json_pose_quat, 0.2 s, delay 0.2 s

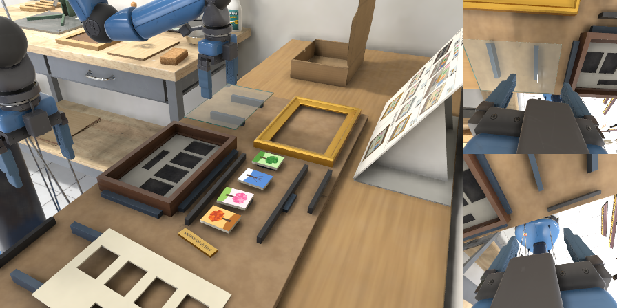R 448 -103 122, 1 0 -100, 0 -100 0, 94. L 502 356 124, 0 0 -100, 0 -100 0, 94. Base. Camera 1065 -367 515, -50 68 -55, 81 58 -2
{"right": {"position": [0.448, -0.103, 0.122], "rotation": [0.001, -1.000, 0.000, -0.003], "gripper": 0.094}, "left": {"position": [0.502, 0.356, 0.124], "rotation": [0.001, -1.000, 0.000, -0.001], "gripper": 0.094}, "base": [0.000, 0.000, 0.000]}

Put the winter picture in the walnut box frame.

{"right": {"position": [0.450, -0.101, 0.121], "rotation": [0.000, -1.000, 0.000, -0.001]}, "left": {"position": [0.504, 0.358, 0.121], "rotation": [0.000, -1.000, 0.000, 0.000]}, "base": [0.043, 0.024, 0.052]}
